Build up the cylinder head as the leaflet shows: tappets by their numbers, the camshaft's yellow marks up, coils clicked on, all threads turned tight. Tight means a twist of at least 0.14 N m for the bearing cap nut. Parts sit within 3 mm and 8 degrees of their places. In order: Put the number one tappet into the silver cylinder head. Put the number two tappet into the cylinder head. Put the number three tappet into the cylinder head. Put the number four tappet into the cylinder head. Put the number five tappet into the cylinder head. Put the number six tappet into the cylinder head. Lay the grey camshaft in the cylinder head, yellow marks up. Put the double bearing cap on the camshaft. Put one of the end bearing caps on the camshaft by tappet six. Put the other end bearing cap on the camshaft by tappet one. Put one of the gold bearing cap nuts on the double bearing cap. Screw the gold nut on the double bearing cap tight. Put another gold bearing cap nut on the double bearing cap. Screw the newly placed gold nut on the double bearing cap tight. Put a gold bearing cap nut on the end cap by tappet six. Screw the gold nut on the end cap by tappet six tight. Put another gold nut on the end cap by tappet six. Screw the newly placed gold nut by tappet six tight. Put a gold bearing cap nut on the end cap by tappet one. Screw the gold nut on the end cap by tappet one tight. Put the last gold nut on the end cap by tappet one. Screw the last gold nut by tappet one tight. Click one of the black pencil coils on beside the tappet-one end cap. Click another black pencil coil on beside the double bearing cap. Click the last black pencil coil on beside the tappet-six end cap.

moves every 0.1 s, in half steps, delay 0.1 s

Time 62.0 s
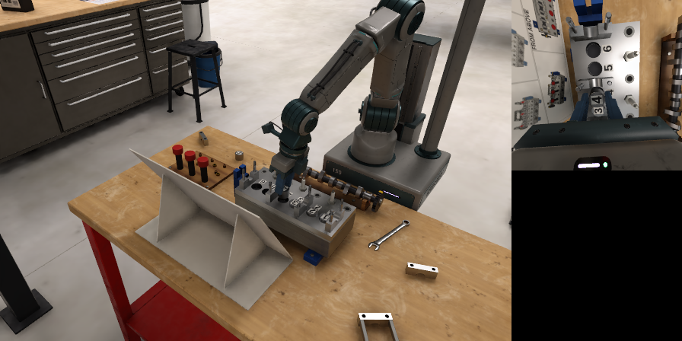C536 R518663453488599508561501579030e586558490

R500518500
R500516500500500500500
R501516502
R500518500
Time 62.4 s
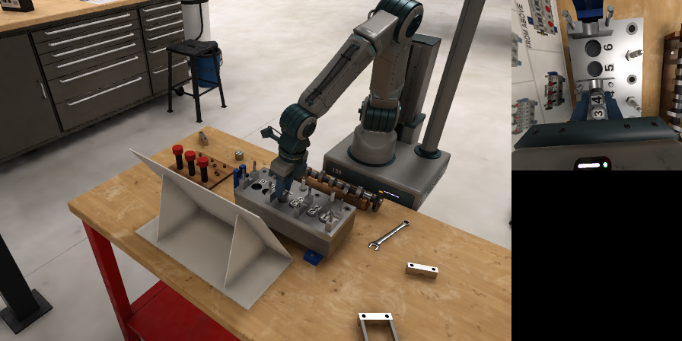C536 R518666453489599508561500579030e585559489

R500518500
R500516500
R500510500
hold
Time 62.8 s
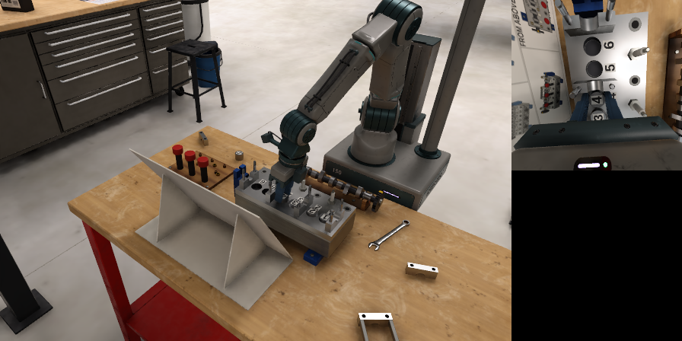C536 R518670452488599508561500579030e584560487

hold
R500502500500500500513
hold
hold
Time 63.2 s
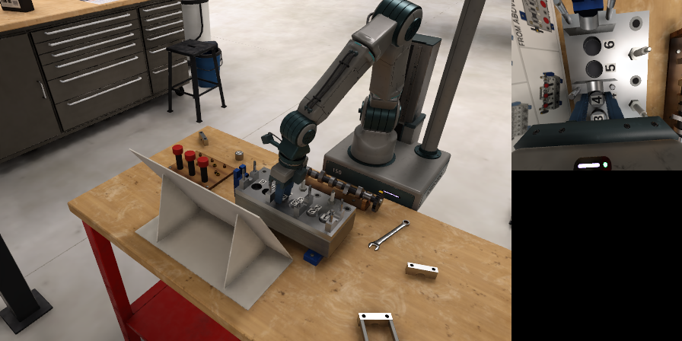C536 R518671452488599508561501579032e584560486

hold
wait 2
R500472500
R500444503e517484525
R496418511500504500500e520478538
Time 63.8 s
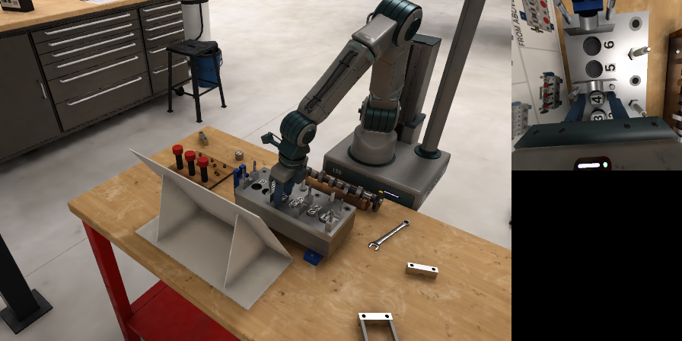C536 R518669452488599508561500579043e584560488

R492408521499508498500e517476549
R480414547497518500500
R473434572496528498500
R466464588497534497500
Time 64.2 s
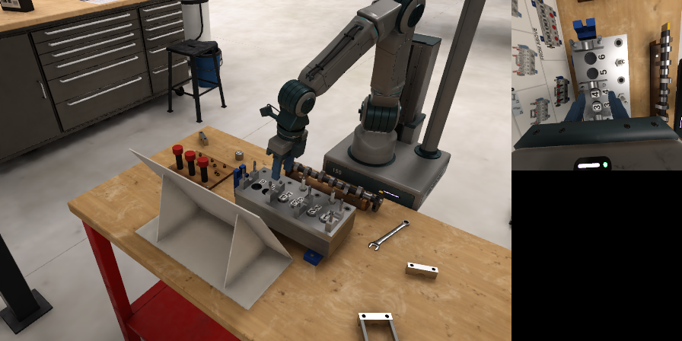C536 R516651458489599508566502575043e588555498

R463492594497536497508
R462512597496538498500
R462520600496538498500
R461522598496538498500
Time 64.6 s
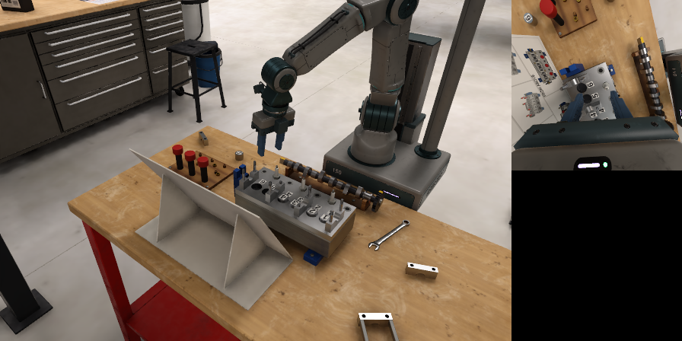C536 R508647478493599507584502554051e586553506

R462524597496538498500
R462524597496538498500e469508492
R464522598496538498500e464512489
R462522597497538500500e457514490
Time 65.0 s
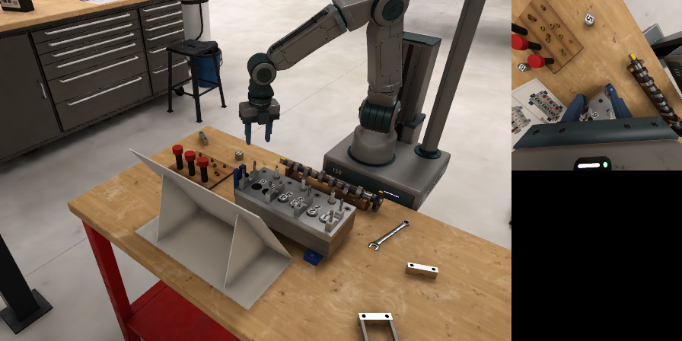C536 R501652497496600505595502531051e580554506

R461524598497538500500e449518494
R461526598496538498500e441522496
R461530595496538498500e435526498
R466544588497534500500e429532501
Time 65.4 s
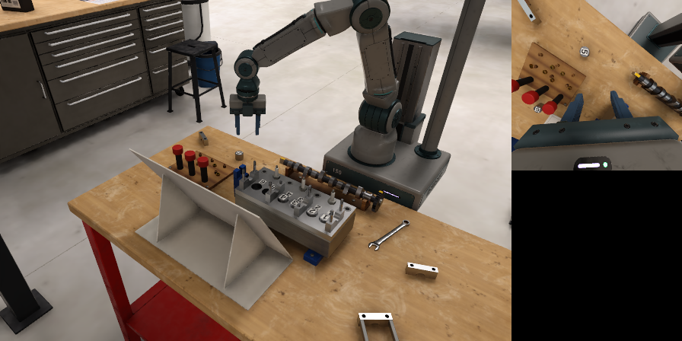C536 R491658521499600503600501499051e568558504

R471562579497530500500e425538502
R478576559497522500500e428540502
R485580537498514501500
R493568517500508500500
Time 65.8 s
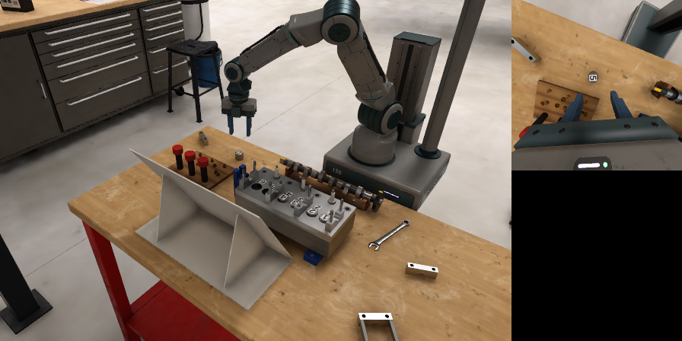C536 R485670538500600500597500477051e552566505

R498550507
R500528503
hold
hold
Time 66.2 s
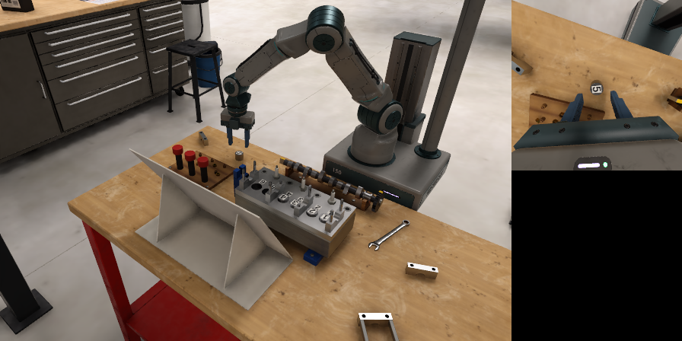C536 R484682540501600500596499473051e545571505

hold
hold
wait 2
R501516502
R501532502
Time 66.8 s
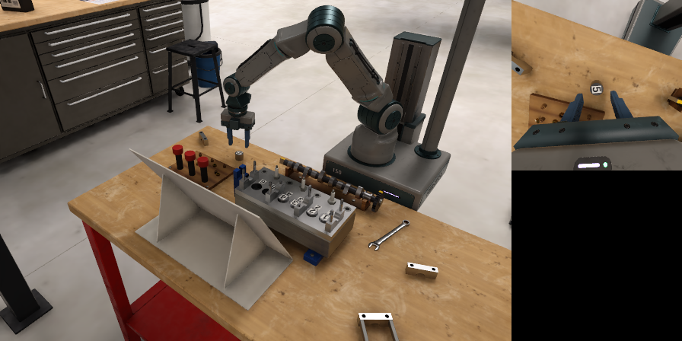C536 R484682540500600500596500473051e545571505

R498538501500502500500
R500534500
R500526500
R500520500
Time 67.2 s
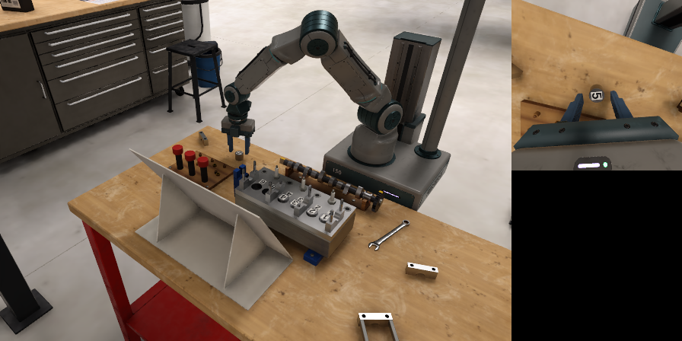C536 R484690540500600500596500472051e541574505

R500512500
hold
hold
R500498500498500501460
R500500500500500500460
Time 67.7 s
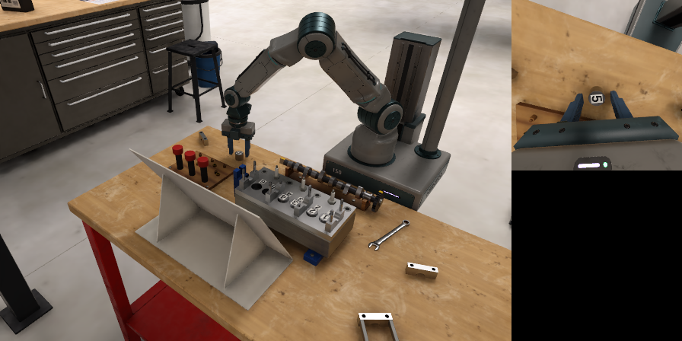C536 R484692540500600500596500473051e539575505

R500500500500500500461
hold
hold
hold
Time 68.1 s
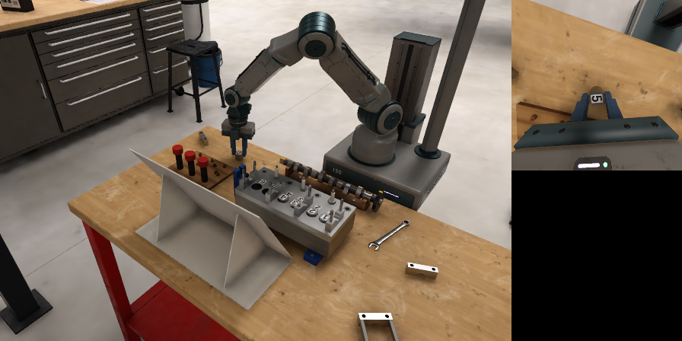C536 R484692540500600499596500473030e540575506

R502470499500502500500e518488490
R503440492500506500500
R507416478500514500500
R511408464500524500500
